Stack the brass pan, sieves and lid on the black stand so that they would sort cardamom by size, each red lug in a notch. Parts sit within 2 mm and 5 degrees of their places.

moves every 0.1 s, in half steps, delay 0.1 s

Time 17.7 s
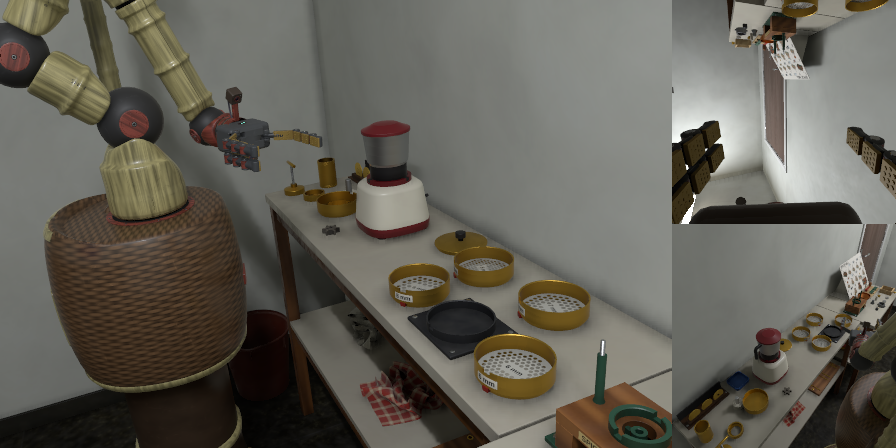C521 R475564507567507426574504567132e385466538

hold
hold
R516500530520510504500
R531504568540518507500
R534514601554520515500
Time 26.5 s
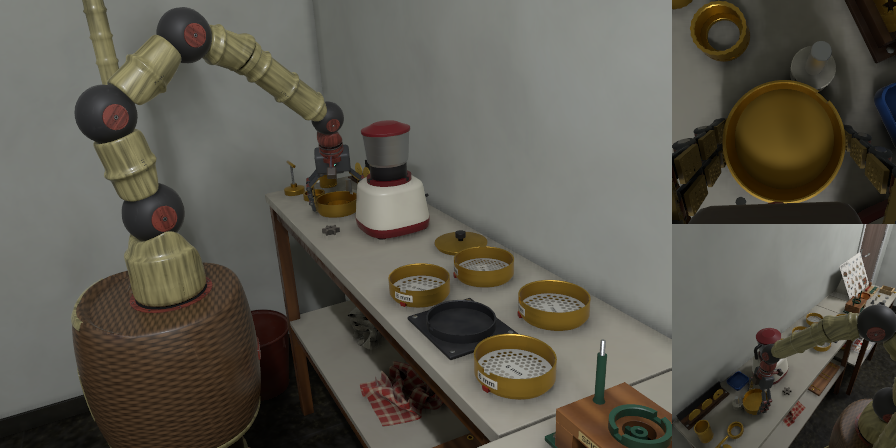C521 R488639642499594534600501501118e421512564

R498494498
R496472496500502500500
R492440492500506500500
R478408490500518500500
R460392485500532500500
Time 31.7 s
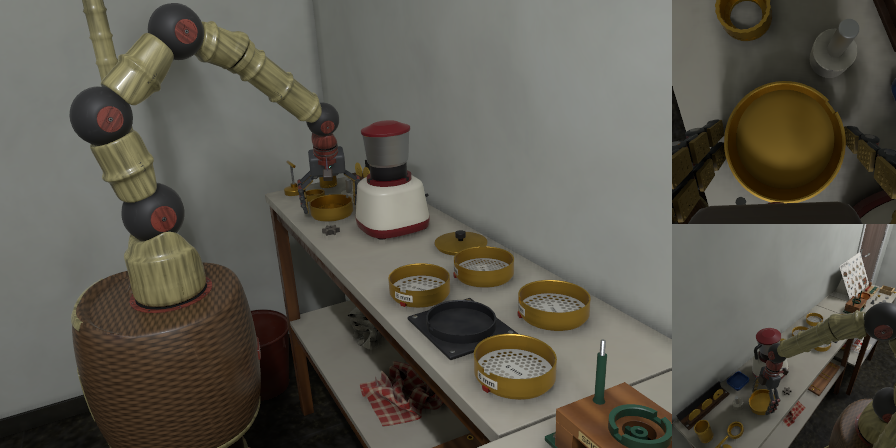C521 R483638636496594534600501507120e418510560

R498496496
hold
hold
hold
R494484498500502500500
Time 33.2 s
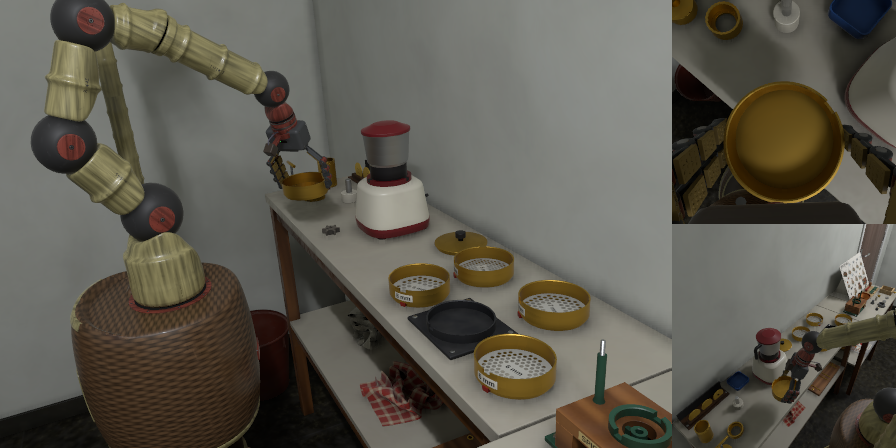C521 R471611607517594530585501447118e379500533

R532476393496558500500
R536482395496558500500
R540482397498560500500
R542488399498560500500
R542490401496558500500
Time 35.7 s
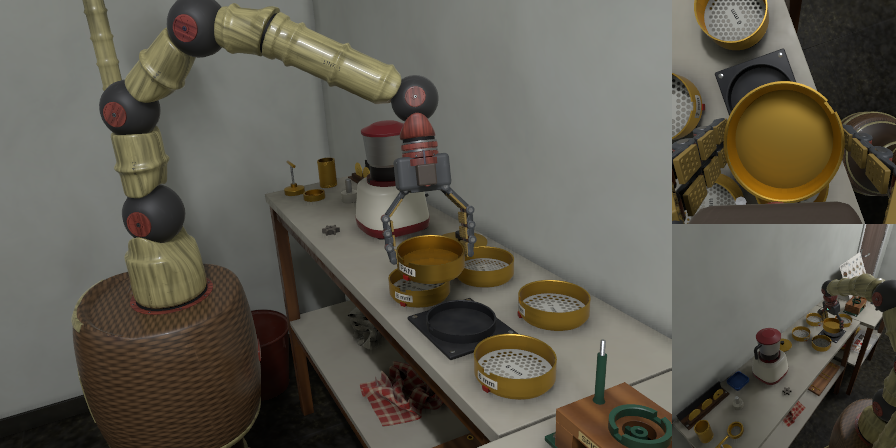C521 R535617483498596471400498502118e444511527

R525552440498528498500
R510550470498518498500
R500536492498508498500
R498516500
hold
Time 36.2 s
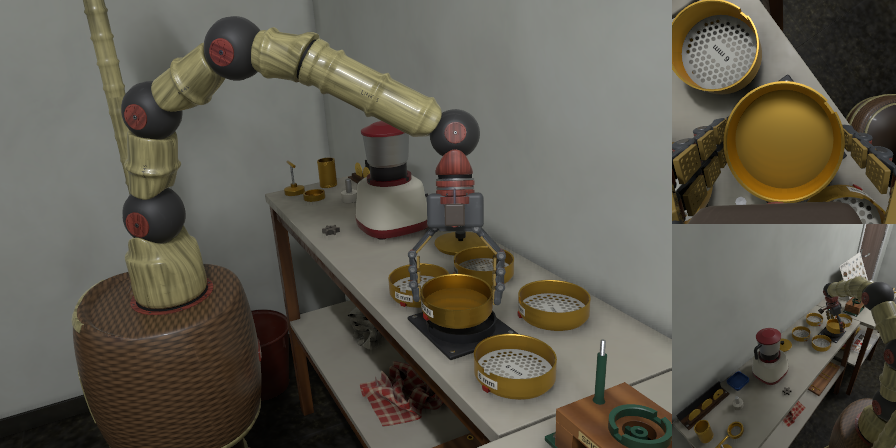C521 R540629472492595471402498521118e453518521

hold
R498498500
hold
hold
R498496504
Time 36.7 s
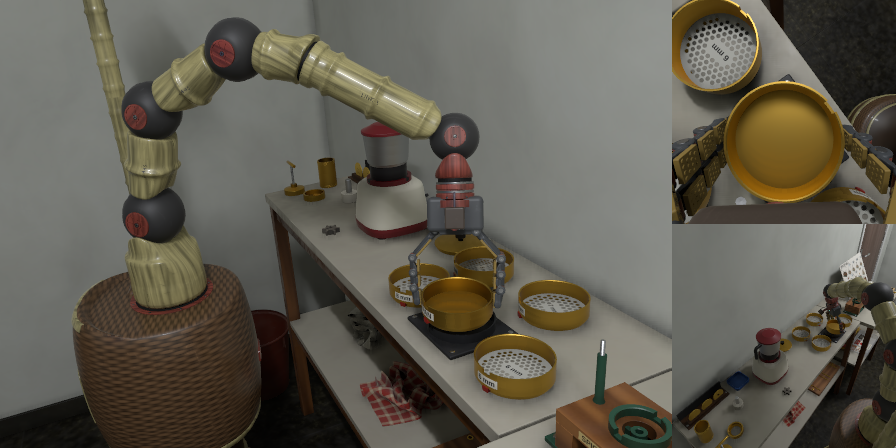C521 R540630472492595471402498521118e453519521

R496498506
hold
R498496502
hold
hold
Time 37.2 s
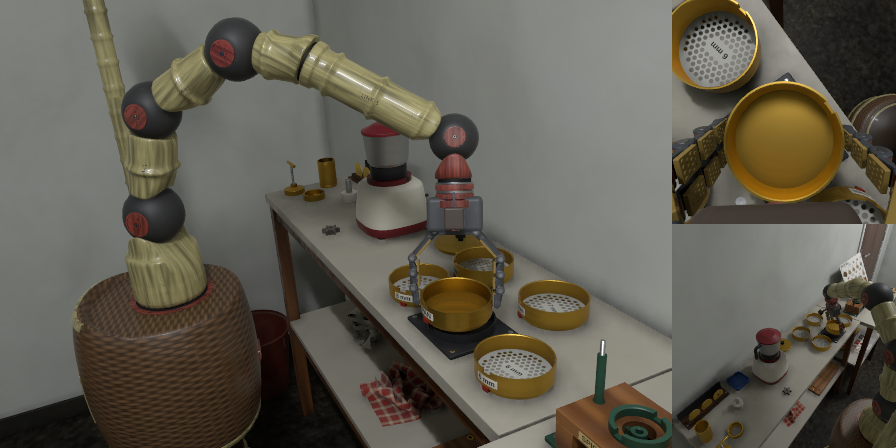C521 R540630472492595471402498521118e453519521

R506498510
R512498518502500500500
R510498516
hold
R498494500500500498500
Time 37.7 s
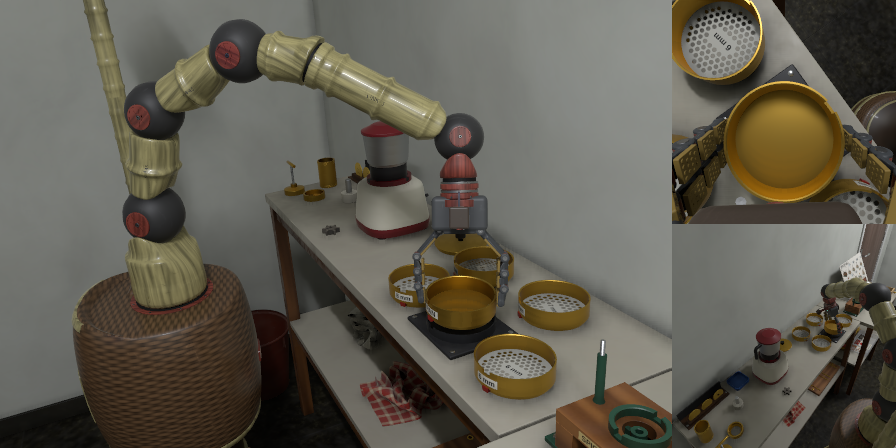C521 R542631475492596472402498521118e454520522

hold
hold
R498504502
R498512502
R498514502
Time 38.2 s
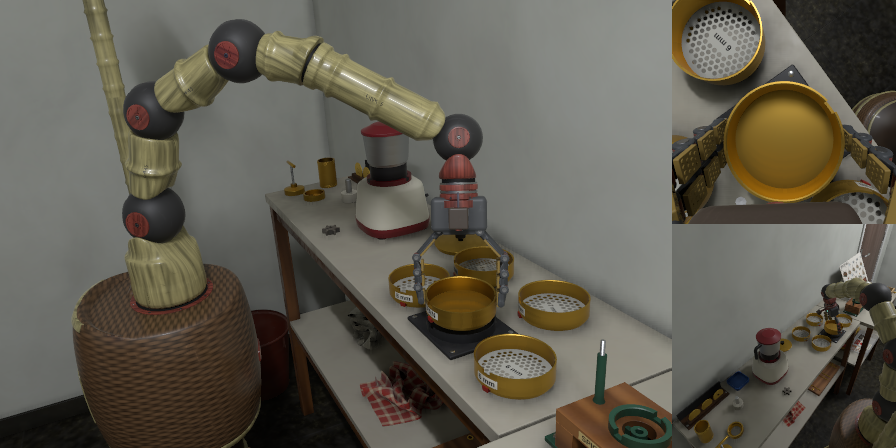C521 R542632474493596472402498521118e455520522

R498508502
R498504502498500500500
R498504502496500500500
R498504502494500502500
R498502502492498502500
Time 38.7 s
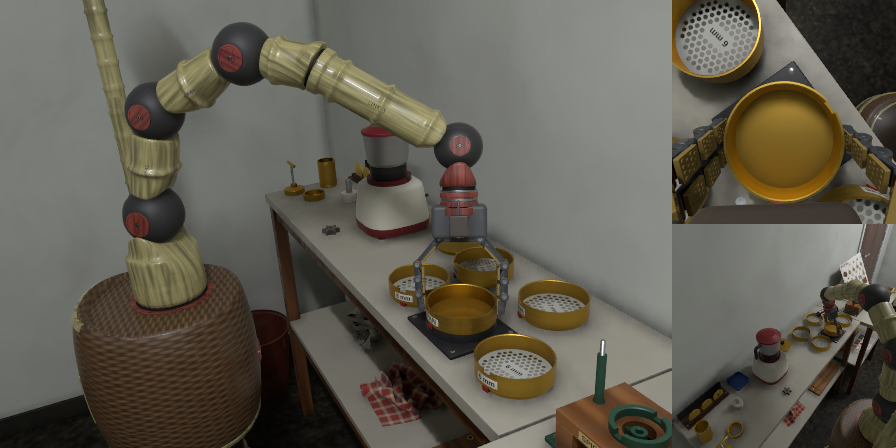C521 R542635475492595470402499520118e456521522

R498502502
hold
hold
R498500500498500500514
hold
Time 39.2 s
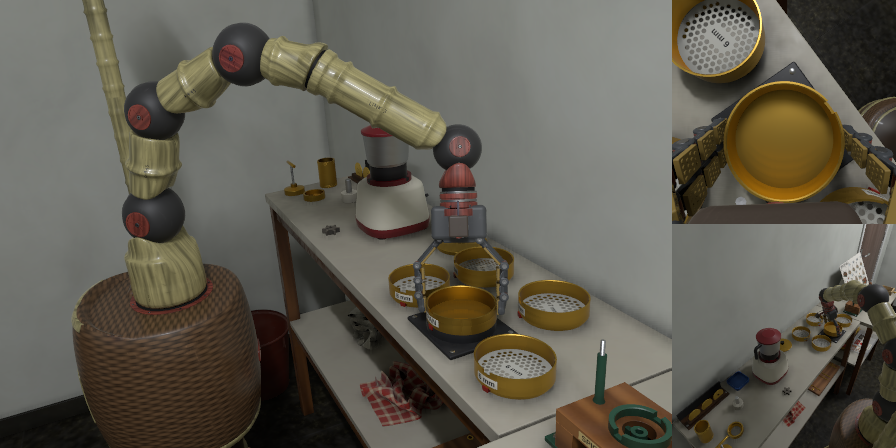C521 R542635475493594467402499520118e456521523

hold
hold
hold
hold
hold
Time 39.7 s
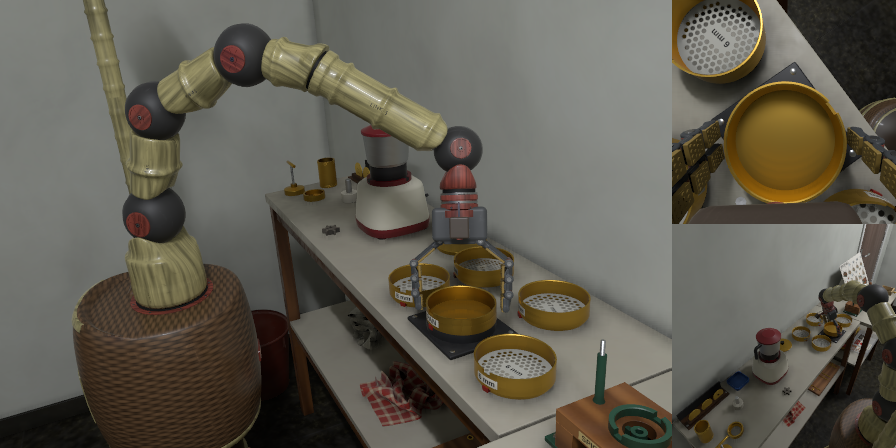C521 R543635475492594467402499520132e456521523

hold
R498478508500498500500
R500446520500494500500
R505420538498480500500
R507416560496460500500
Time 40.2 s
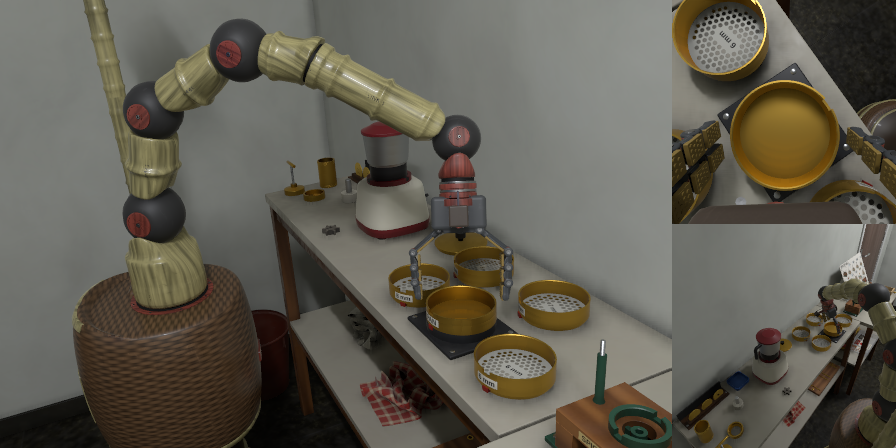C521 R543627478495594466401499514132e452517526

R513430574494446500500
R515448582494442500500
R517468582494442500500
R519480582494442498500
R521488580496442498500
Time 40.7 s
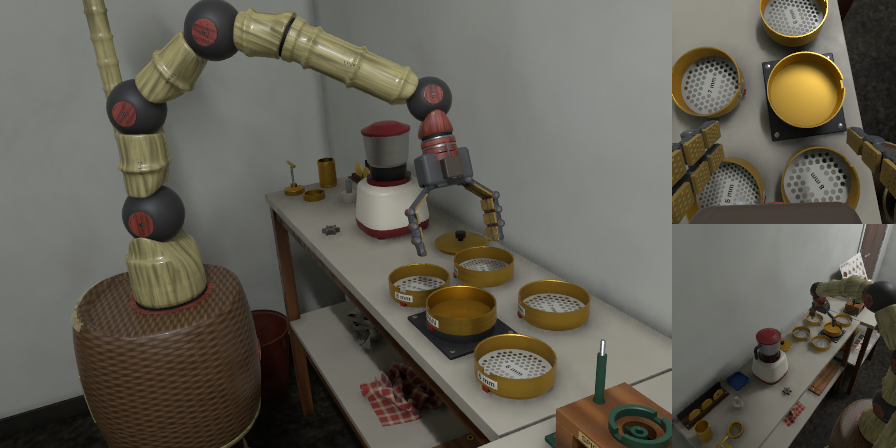C521 R547615497512592463405499468132e442510534

R521496580496444496500
R523504580498444496500
R527514582498442496500
R533526577498444496500
R537544571498446496500
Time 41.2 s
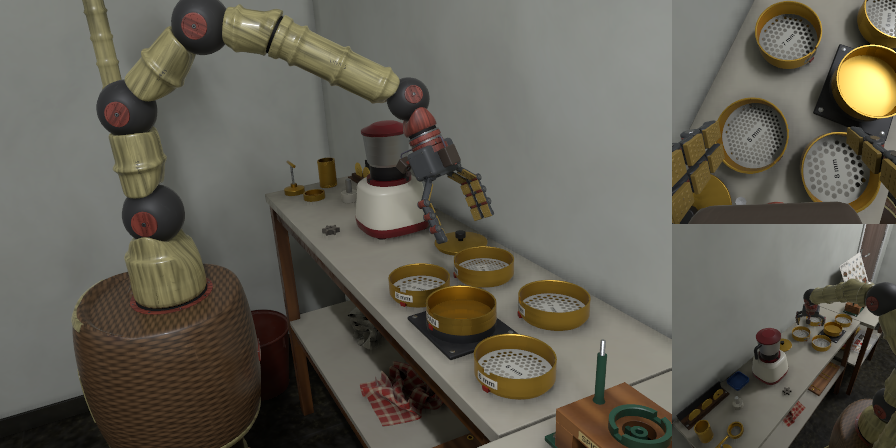C521 R555617520534590472438499422132e436507540

R535552551500456496500
R528552524500472496500
R516536502502488496500
R506516496502496498500
hold
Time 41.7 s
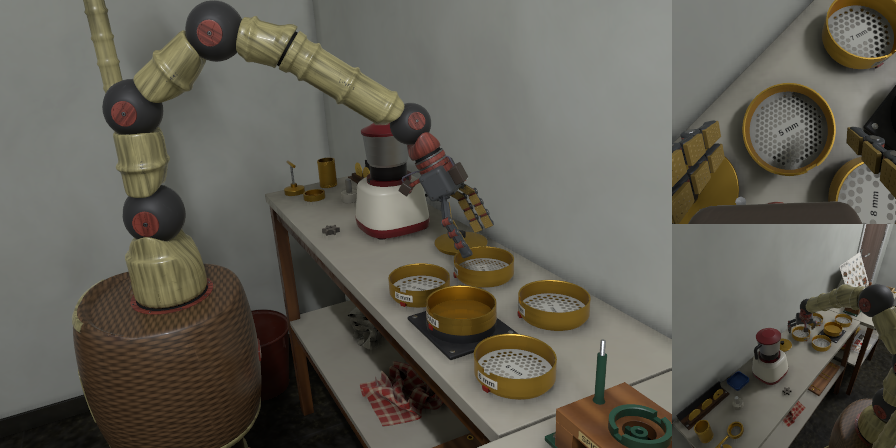C521 R561628527541589480457500410132e441511541

hold
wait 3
R498498498
hold
R498496498
hold
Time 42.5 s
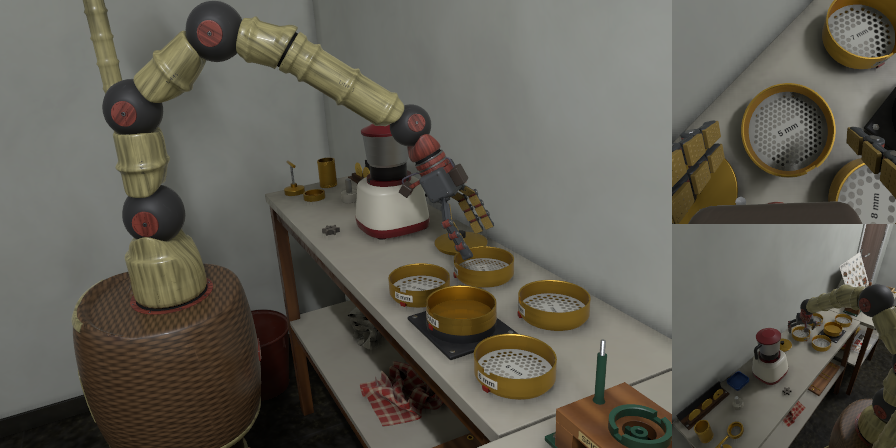C521 R561628526541589481457500410132e441511540

hold
R496506496
R496516494
R500526492502500502500
R508528492
R512530492
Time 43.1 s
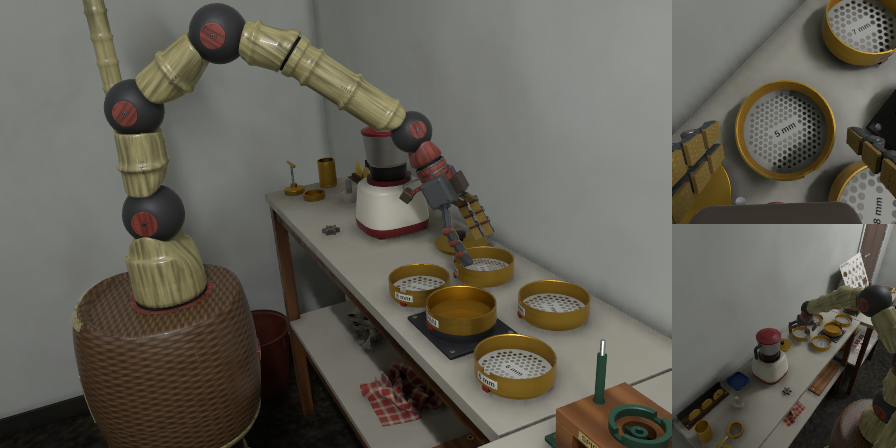C521 R562633525540590481457500410132e444513540

R512530494
R510522496
R504514496
R500504498
hold
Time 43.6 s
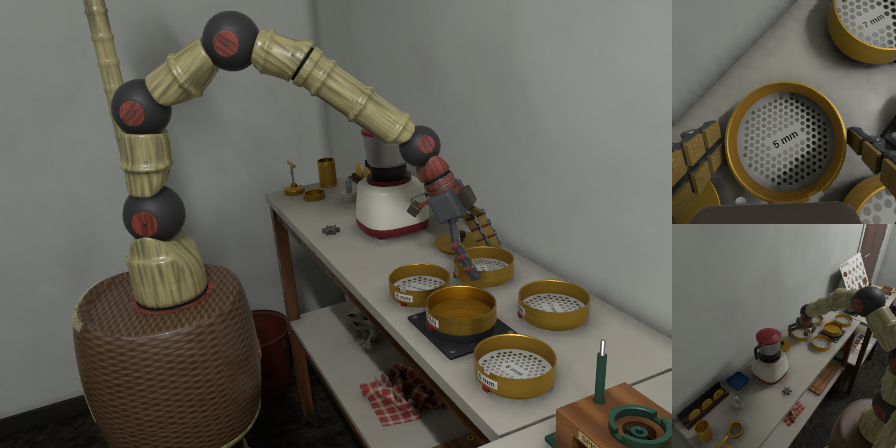C521 R564639524540590481457500410132e448516539

hold
hold
R498498498500500500473
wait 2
R498496500
hold
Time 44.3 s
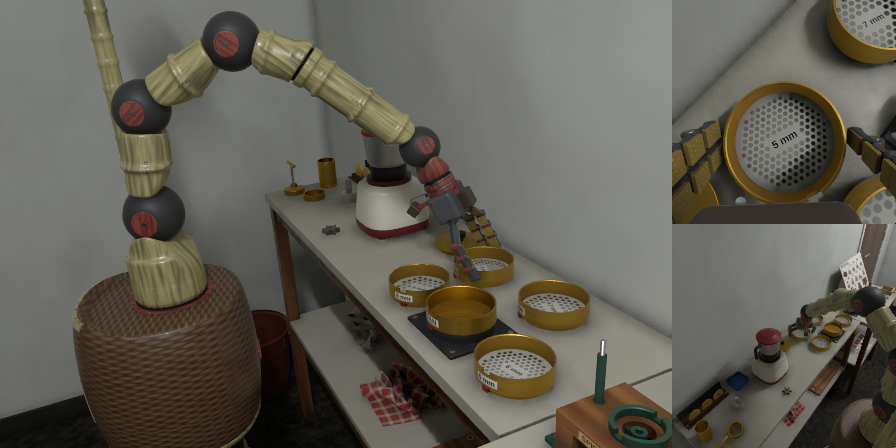C521 R564639524540590481457500410130e448516539

hold
hold
hold
hold
hold
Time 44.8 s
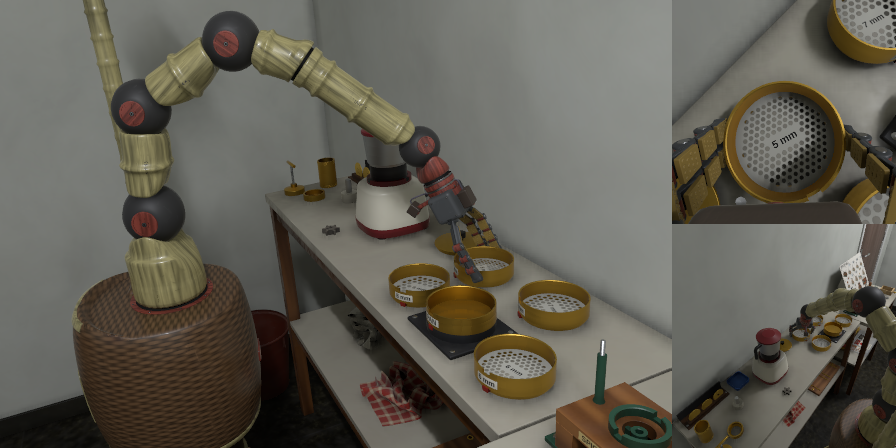C521 R564639524540590481457500410118e448516539

R500492500
R502466496500498500500
R502434488500494500500
R499408466500490500500
R493404442500486502500
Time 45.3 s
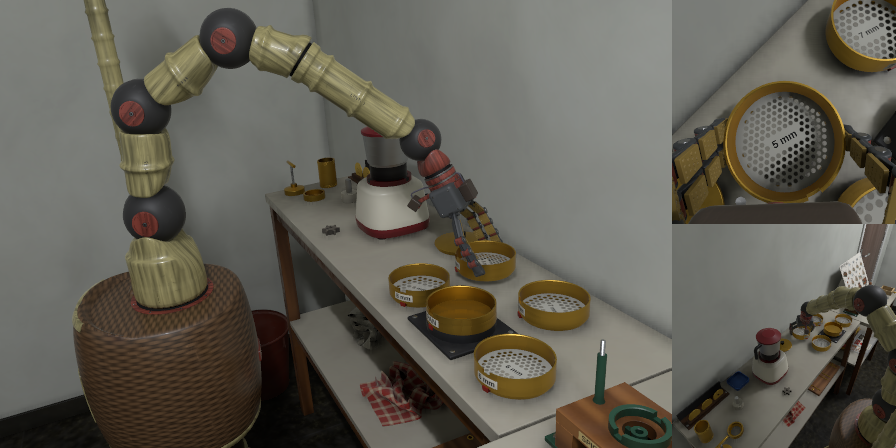C521 R565631522541590483460500408117e444512538

R481418418502482504500
R464438403502480504500
R452460395500480502500
R444476395500480504500
R438492397498480504500
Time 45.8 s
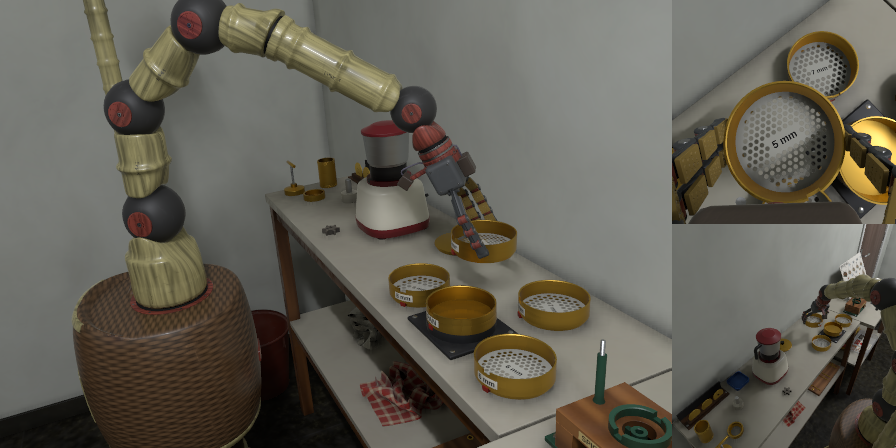C521 R559615502541591490475502403117e436506530

R438504401498482504500
R445516415498486504500
R455524433498490502500
R471532460498494502500
R486534484498496502500
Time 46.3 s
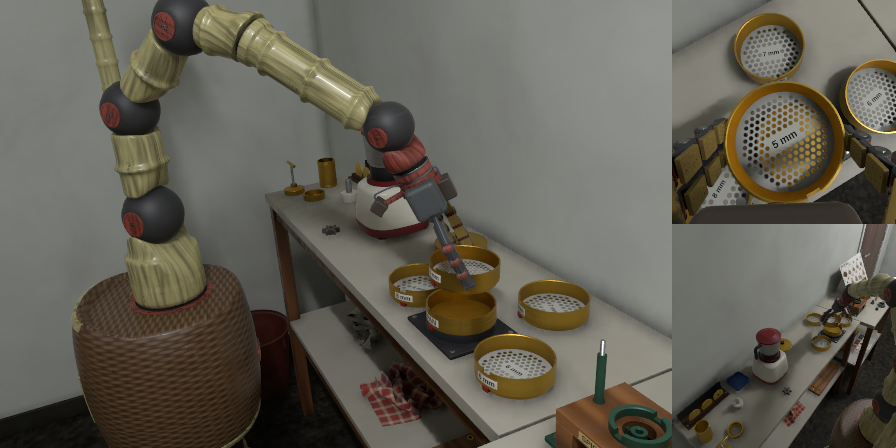C521 R544619477540591497490501401117e432506521

R496520498
R498504502
hold
hold
hold
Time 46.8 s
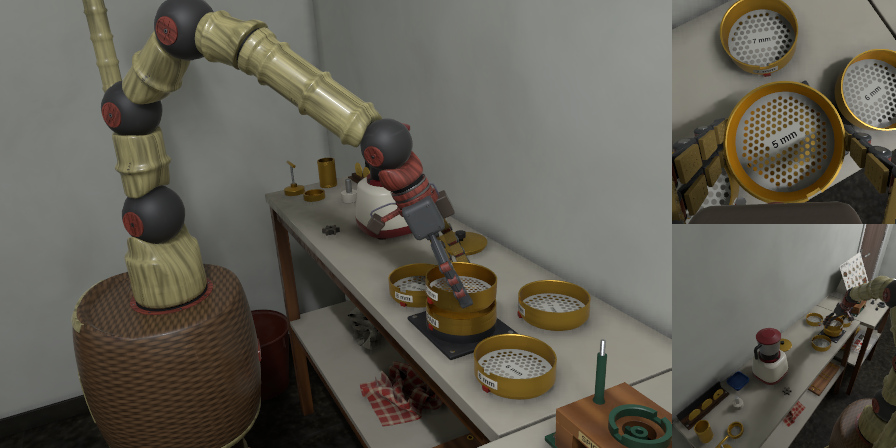C521 R543623476539592497491501400117e433507520

hold
hold
R498494502
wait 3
R496504500
R496512498502500498500
R498514498
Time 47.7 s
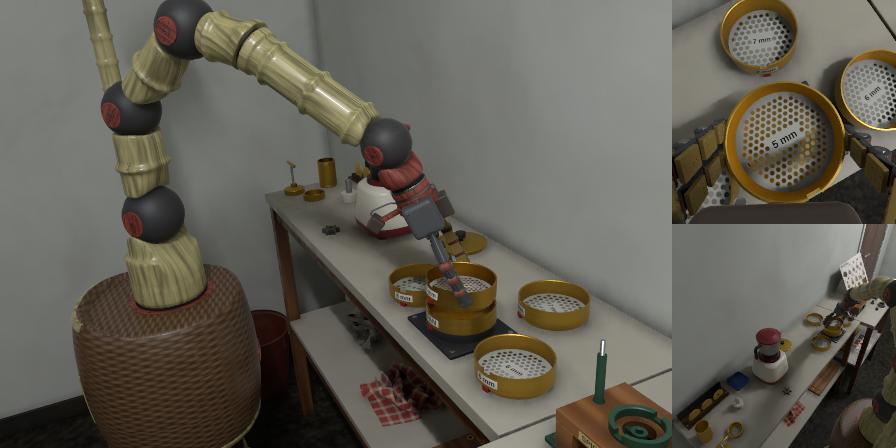C521 R543624476539592497491501400117e434508519

R498508500
R498504502498500498500
R498504504498500496500
R496504504500500492500
R496504502500500492500
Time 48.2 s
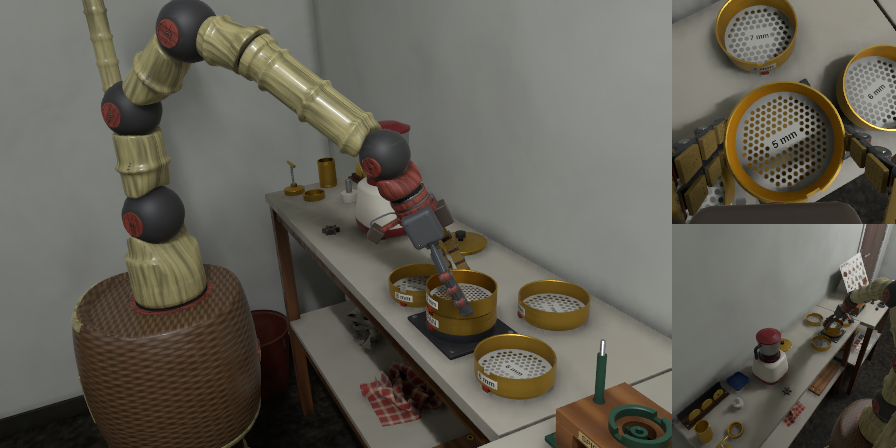C521 R544627475542591497491501400117e433508519

R496502502
hold
R498500502500500500500
hold
R498500500500500500515
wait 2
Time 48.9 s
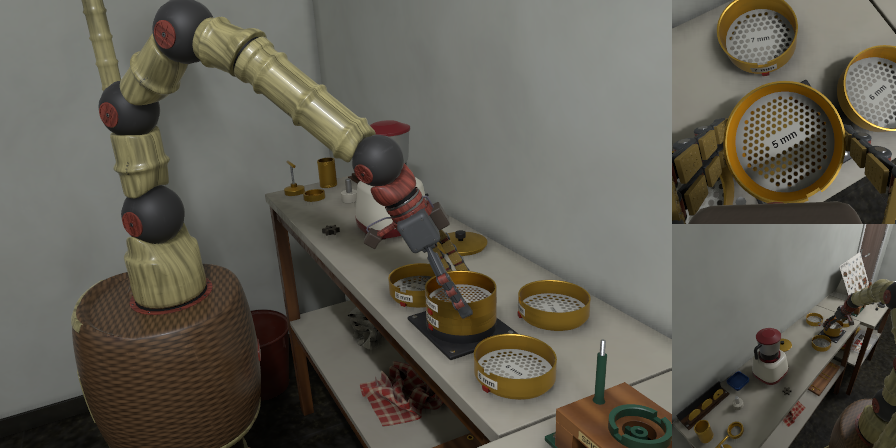C521 R543628475545589497491501400117e433509519

hold
R496496502
hold
R496492502
R488472502
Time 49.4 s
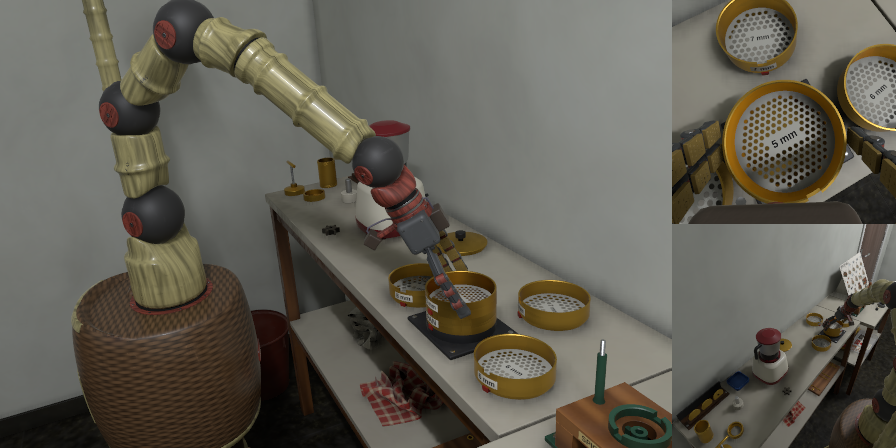C521 R543628475545589497491501400132e433509519

R478450502
R480438490500508498500
R492442472500516500500
R513446442500528500500
R531452420500540500500
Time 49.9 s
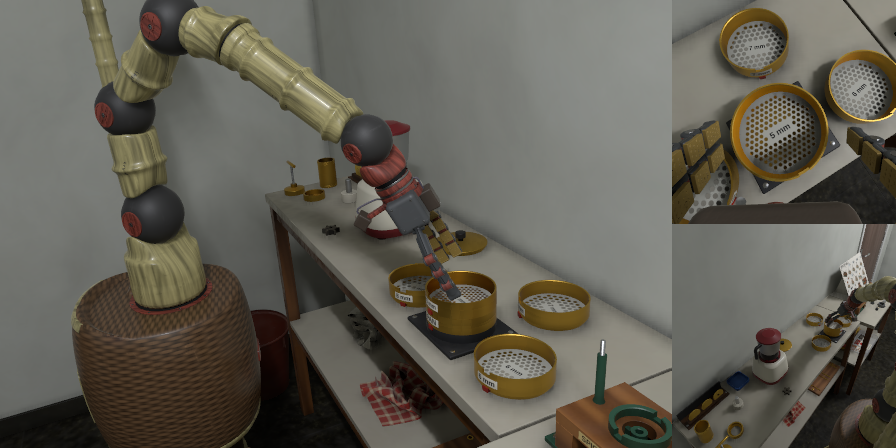C521 R541616471545589494483501401132e428504521

R543464407498548498500
R547482407496548498500
R537510417496544498500
R525534434498538498500
R507556454498530498500
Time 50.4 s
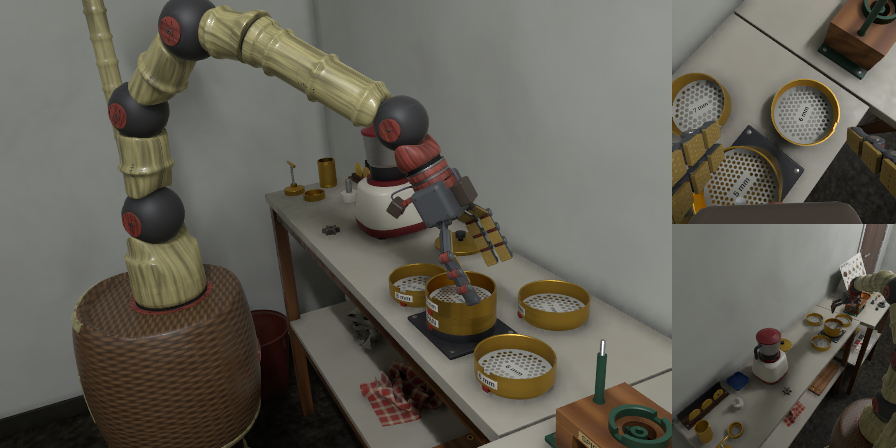C521 R551612450540589477449501414132e438508515

R497564468496524498500
R498558482496514498500
R504544490
R502524496
hold
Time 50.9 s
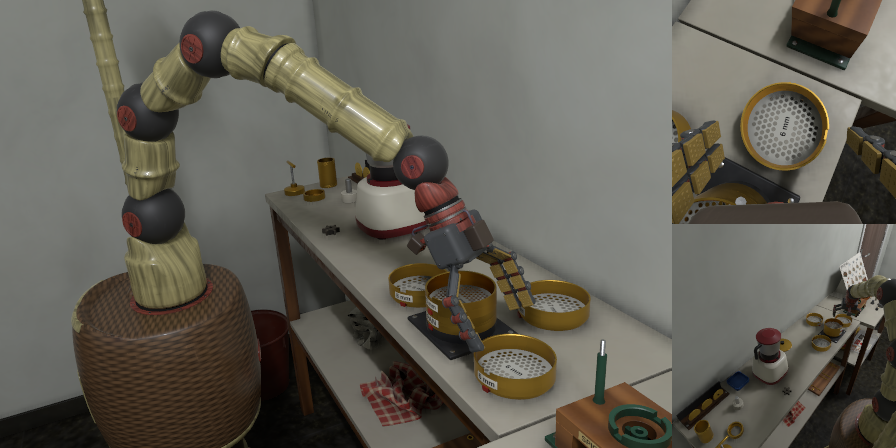C521 R552627442535588470434500425132e446515510

R498496502
hold
R500500502
R504520496502500500500
R510540492
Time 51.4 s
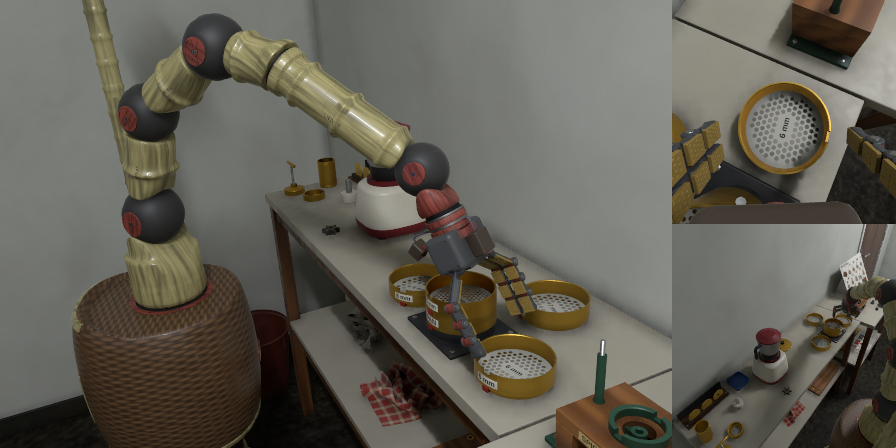C521 R553629441536588469435500424132e447517509

R512546488502502500500
R512536490
R508522494
R504512496
R500502498
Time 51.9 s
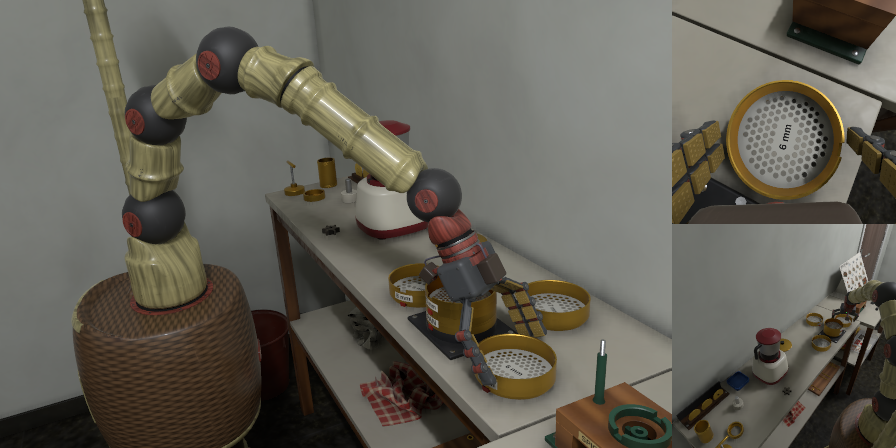C521 R556639439535589470434501425132e452522505

R498500500
hold
hold
R498496502500500500473
hold
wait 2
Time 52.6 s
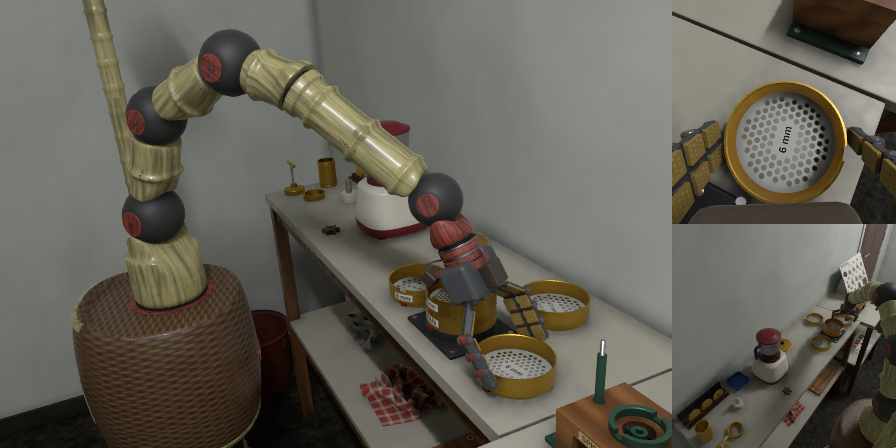C521 R556640439535589470434501425132e453523505

hold
hold
hold
hold
hold
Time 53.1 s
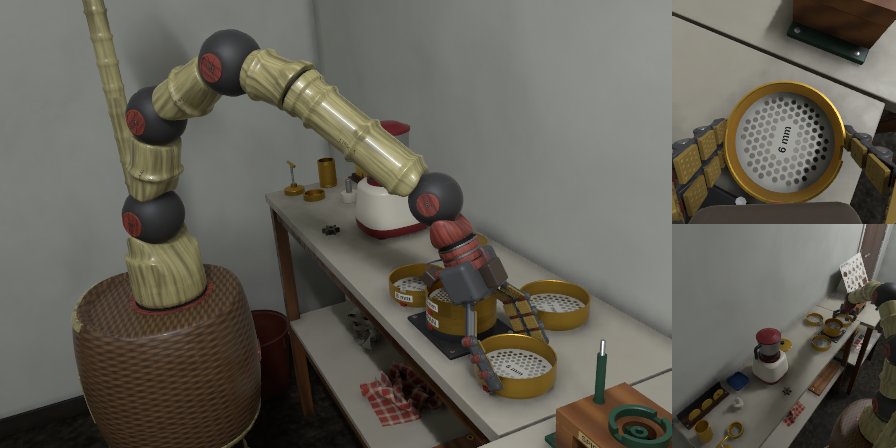C521 R556640439535589470434501425118e453523505

hold
R498480500
R498450498
R496412500500504500500
R494386506500508500500
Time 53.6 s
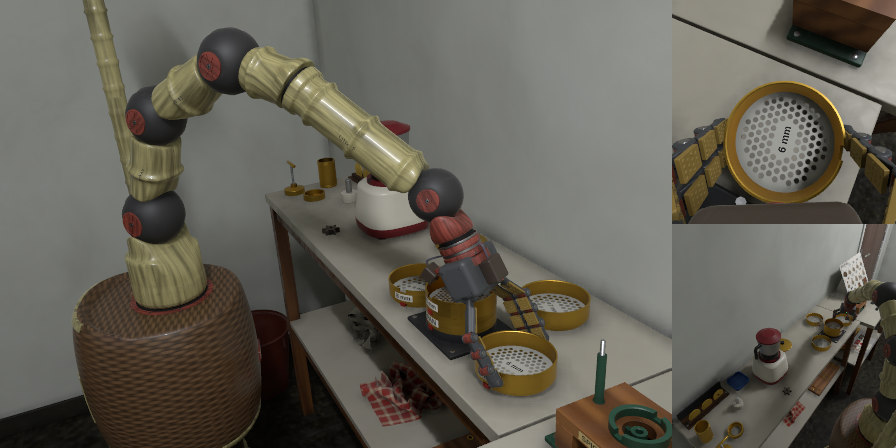C521 R556634438535589470434501425118e450519507

R488382524502510502500
R483390546502510502500
R473412570502512504500
R465434593502512504500
R460464607504512504500
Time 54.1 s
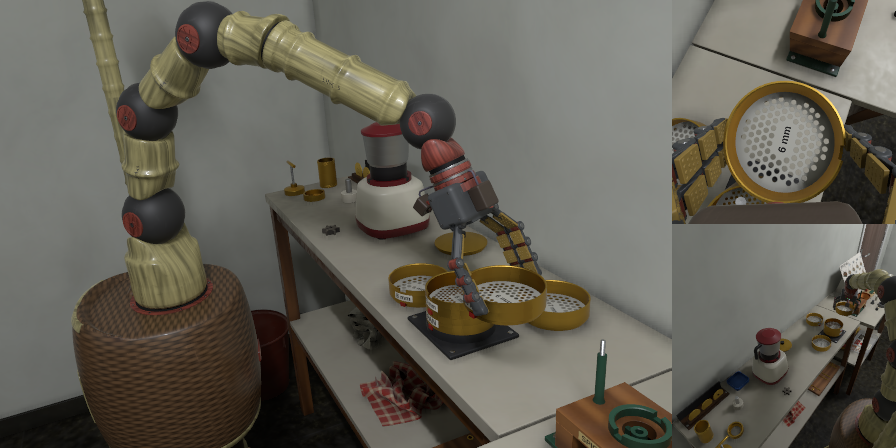C521 R552608449531590468427501432118e440508518

R460488611504512502500
R464510601504510502500
R471528582504506502500
R481540554502504502500
R490544528502502502500
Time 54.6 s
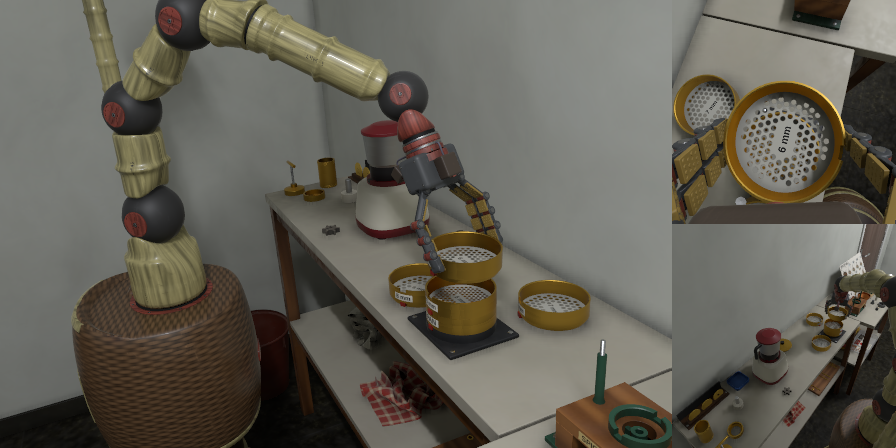C521 R543609473527591467422501438118e433504527

R496534510
hold
hold
R496494502
hold
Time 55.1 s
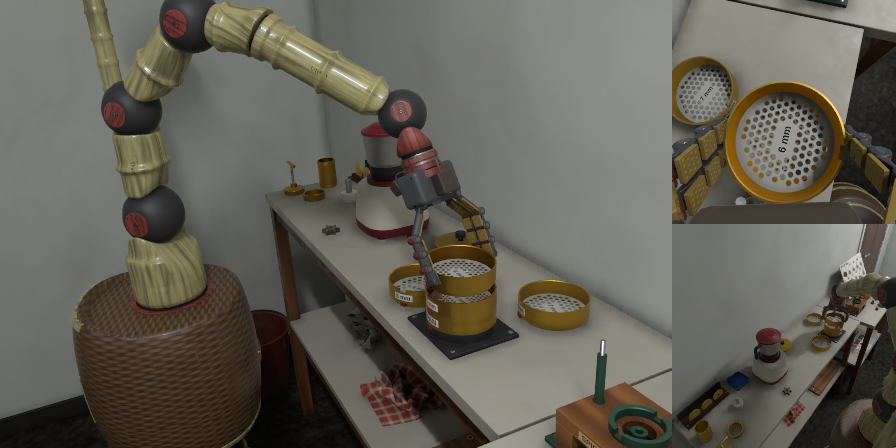C521 R543615475526591468421501439118e434505527

hold
R500506502500502500500
R500516502
R500518502498502500500
R498510502
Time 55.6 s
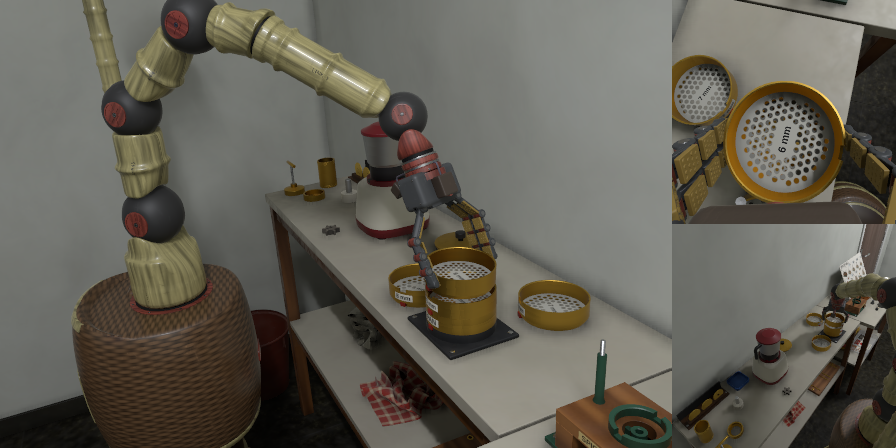C521 R543618475525591468420500439118e436506527

R498502502498500498500
R498500502498500496500
R496502502494500496500
R496504502494500494500
R496502502496500496500
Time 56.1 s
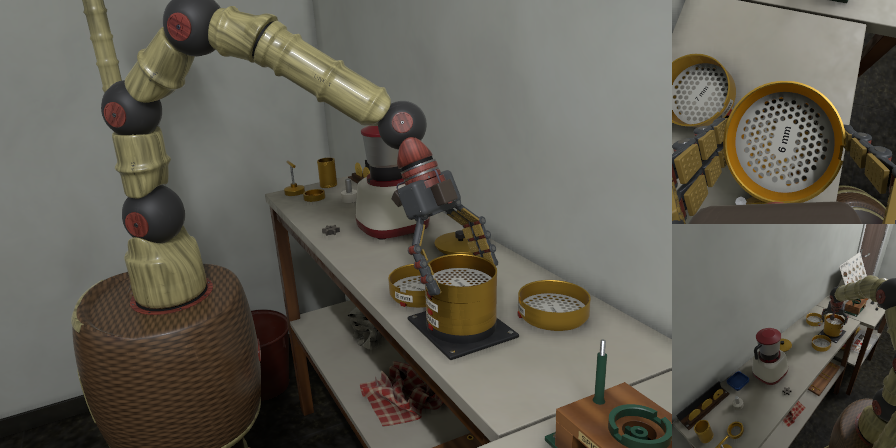C521 R543620475527589464420500440118e435506528

hold
hold
R498500500500500500514
hold
hold
hold
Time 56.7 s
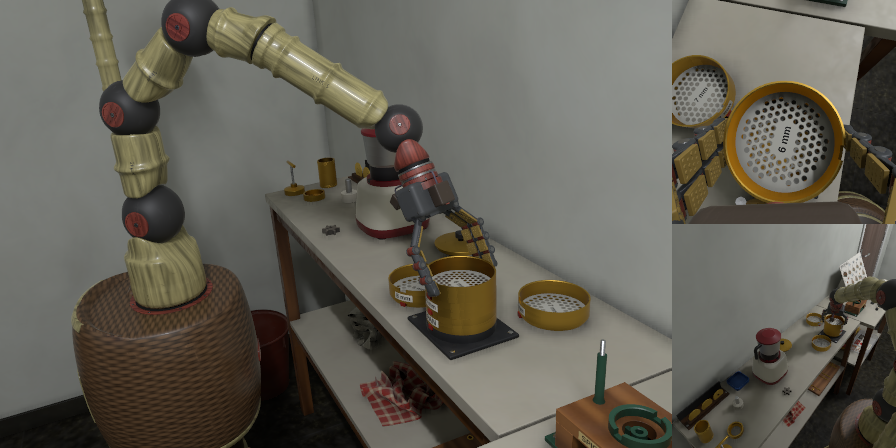C521 R543620475528589464420500440118e435507528

hold
hold
R496492504
R490470512
R488446518500498500500
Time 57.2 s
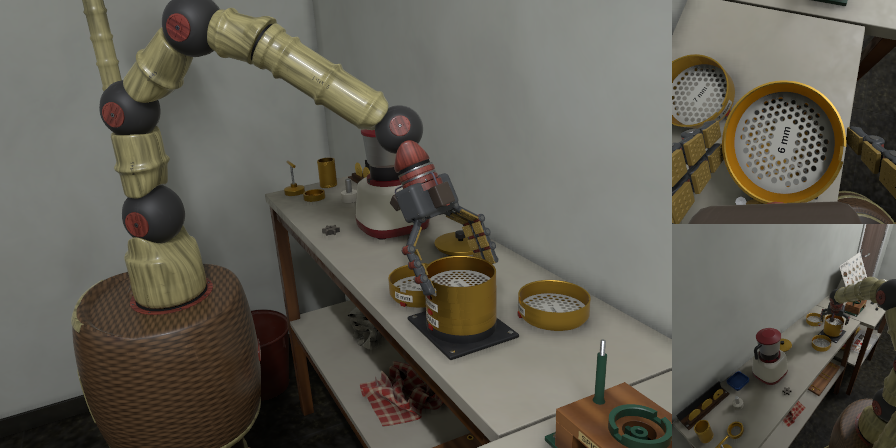C521 R543620475528589464420500440132e434506528

R500432520500494498500
R524436516500490500500
R564444509498486500500
R596458502498482500500
R614484502500478500500
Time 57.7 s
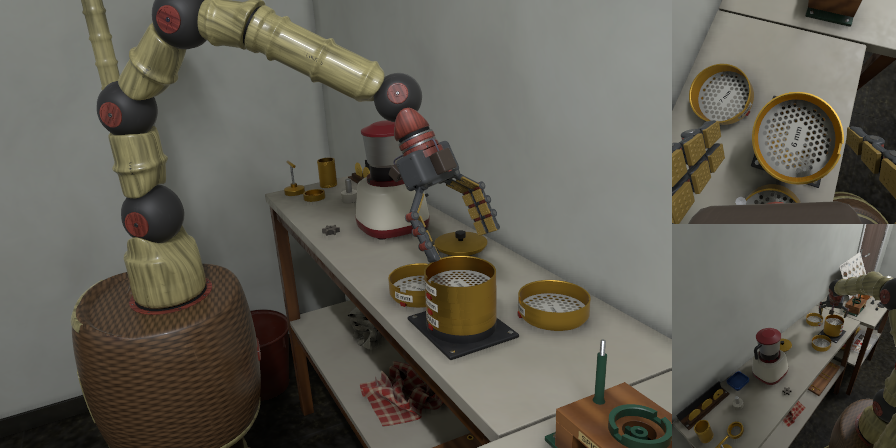C521 R551605479531588465426500433132e436504529

R616508504500474500500
R602540512500474498500
R582564519498476496500
R554580521498480496500
R534580519500484498500
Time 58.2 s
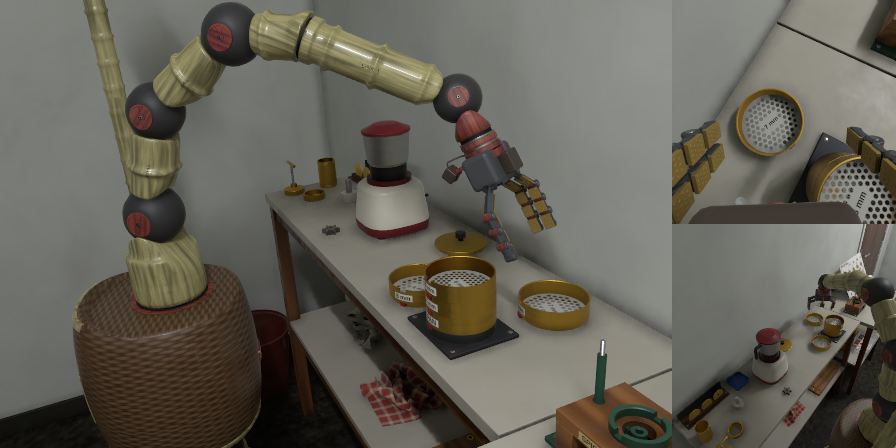C521 R576613481537589472440500420132e453513525

R518568510500488498500
R512548500
R504524496
hold
hold
